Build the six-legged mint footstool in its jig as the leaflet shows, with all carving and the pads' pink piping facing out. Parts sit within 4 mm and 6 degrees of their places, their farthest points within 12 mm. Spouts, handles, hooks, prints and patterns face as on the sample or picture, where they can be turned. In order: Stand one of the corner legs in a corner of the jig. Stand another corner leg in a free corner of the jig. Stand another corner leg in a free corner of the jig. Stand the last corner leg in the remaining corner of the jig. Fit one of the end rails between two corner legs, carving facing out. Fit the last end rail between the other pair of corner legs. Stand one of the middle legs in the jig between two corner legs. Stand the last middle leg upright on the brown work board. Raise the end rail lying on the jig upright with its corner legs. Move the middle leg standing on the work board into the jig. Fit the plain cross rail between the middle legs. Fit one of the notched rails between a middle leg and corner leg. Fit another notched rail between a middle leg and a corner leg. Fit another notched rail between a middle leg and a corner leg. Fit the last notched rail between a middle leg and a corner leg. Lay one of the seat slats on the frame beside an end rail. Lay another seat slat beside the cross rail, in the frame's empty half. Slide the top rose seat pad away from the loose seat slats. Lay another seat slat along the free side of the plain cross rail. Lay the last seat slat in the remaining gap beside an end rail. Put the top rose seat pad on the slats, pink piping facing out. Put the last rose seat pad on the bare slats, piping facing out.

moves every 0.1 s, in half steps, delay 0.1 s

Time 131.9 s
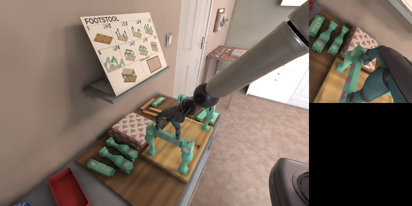C533 R515609365499600501422499563079t515499625i523593626m507593625r490540561l479540555e581489317

R501526499500500500500r500501502l500500501
R501528501t500501500i501503499l500500502
R503530500t500501501m500501500r500500503l500500503
hold
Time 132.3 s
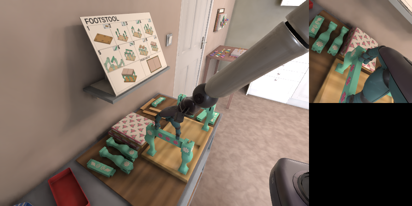C533 R514610365499600501422499563083t515497624i523593626m507596625r490541561l478540555e580489317

R503524497t500501501
R504514496i500502500r500500501l501499501
R506502497
R506490497r500500501
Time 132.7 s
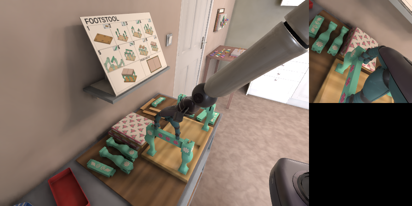C533 R514610366499600500422499563085t515496624i524595625m507596625r490541563l479540557e580489317

R504486498
R501486499
Rt500499500i500501500m500501500r500500502l500500502
hold
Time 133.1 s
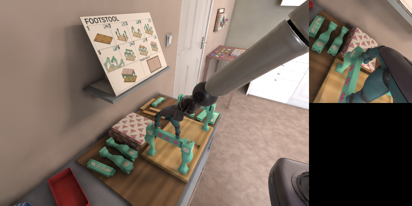C533 R514609365500600500422500563084t515498625i524597625m507596625r491541564l479539558e582488316

hold
hold
R503484500
R503470500
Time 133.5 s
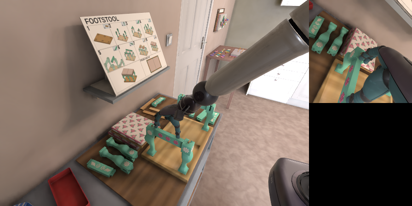C533 R514608365499600501422499563086t515497625i524598625m507597625r491541566l479539560e582488315

R503470500
hold
hold
hold
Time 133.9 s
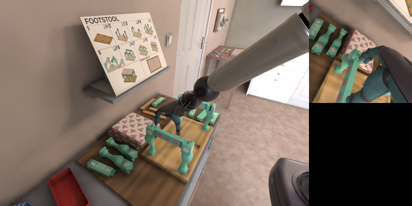C533 R514604365499600501422499563086t515497625i524598625m507597625r491541566l479539560e584487313

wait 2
Rt500499500i498501500m499494499
Rt500496500i496504500m498473492
Rt500493499i493506499m499452471
Rt500493498i493506498m500456455
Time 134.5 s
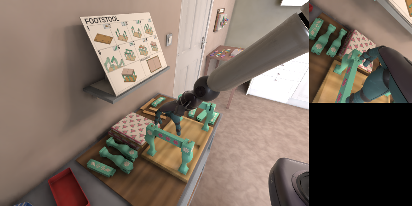C533 R514604365499600501422499563081t515494625i521601625m505580621r491541566l479539560e584487313

Rm502474462
hold
Rm500498493
Rm500500495
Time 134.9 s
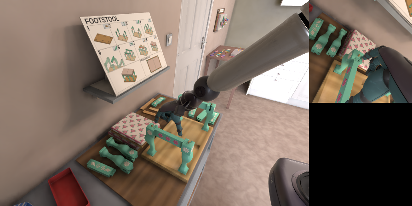C533 R514604365499600501422499563071t515488623i515605624m506543579r491541566l479539560e584487313

hold
hold
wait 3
R500496500500498500500t500502501i500498501
R493484499500490497500t500518502i500482502
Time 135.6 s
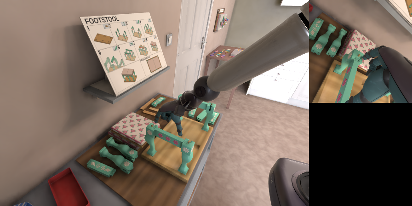C533 R514604365499600501422499563071t515488623i515605623m506544574r491541566l479539560e584487313

R483474495498480496500t500517502
R468476490498468493500
R457486488498460493500t500508499i500490499
R448500485500456494500t500509500i500496500
